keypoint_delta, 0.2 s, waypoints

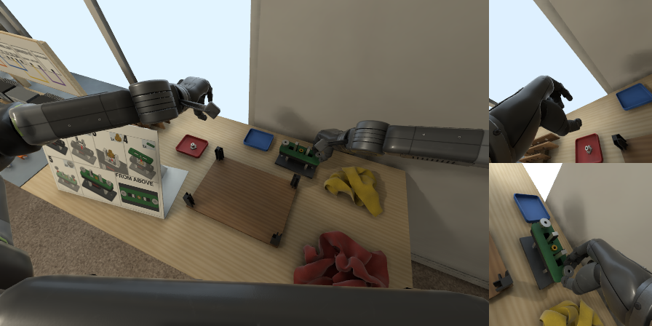R 258 527 393, 0 100 0, -15 0 99, 20, tips 15 29 125, 24 63 126, 7 65 126, -10 41 66, -22 39 60. L -111 373 451, 8 93 35, -24 36 -90, 26, tips 15 -18 125, 15 -75 126, 6 -43 74, -10 -40 66, -21 -39 60. Base. Head 2 55. Camera 625, 0 83 56, 100 0 0

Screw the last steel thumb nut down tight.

R500500500487500517513500483t500509497i499495498m499494497r500500497l501500498 L500499499498502497500499505t500500500m500500499r500500499l500500500 B500500500
